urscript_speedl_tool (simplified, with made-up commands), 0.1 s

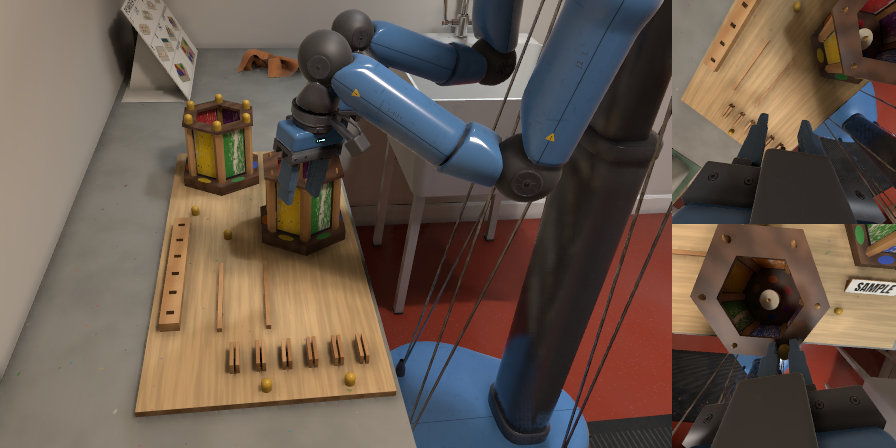R 16 547 1036, -12 99 -5, -38 0 92, 16. L -35 505 801, -15 99 4, 78 9 61, 42. Base. Camera 726, 3 58 82, 100 -4 0

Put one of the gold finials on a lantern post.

right: speedl(in_tool([0.000, 0.000, 0.000, 0.00, 0.00, 0.00]), a=5)
right: rq_move(176)
left: speedl(in_tool([0.000, 0.000, 0.000, 0.00, 0.00, 0.00]), a=5)
left: rq_move(142)
set_base([0.000, 0.000, 0.00])
